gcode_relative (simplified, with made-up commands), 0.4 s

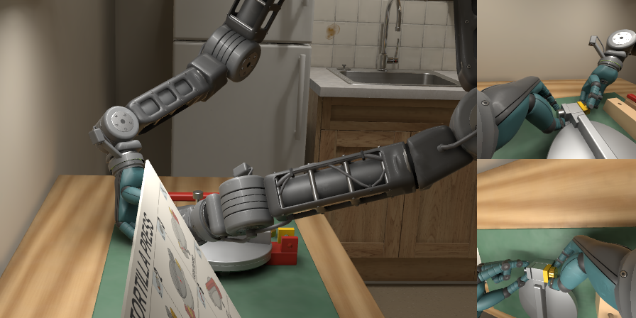R 394 -40 47, -45 85 -28, 35 -12 -93, 14, tips 14 27 125, 16 66 125, 7 45 63, -10 43 56. L 413 38 50, -11 -67 -74, -94 30 -14, 10, tips 16 -29 124, 15 -63 125, 7 -45 63, -10 -43 55. Base. Camera 742 1114 496, -38 -89 -25, -92 38 4

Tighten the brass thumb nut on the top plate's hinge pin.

T1 G91 G1 X0.0 Y0.0 Z0.0 A0.0 B0.0 C0.0 S19.2
T1 M100 (thumb) 0.8 -2.9 0.0
T1 M100 (index) 0.0 0.9 0.2
T1 M100 (middle) 0.0 -0.1 6.0
T1 M100 (ring) 0.0 -3.1 6.0
T2 G91 G1 X0.0 Y0.0 Z0.0 A0.0 B0.0 C0.0 S14.5
T2 M100 (thumb) -1.0 0.7 0.1
T2 M100 (index) 0.1 -2.5 0.1
T2 M100 (middle) 0.0 0.2 5.4
T2 M100 (ring) 0.0 0.2 4.2
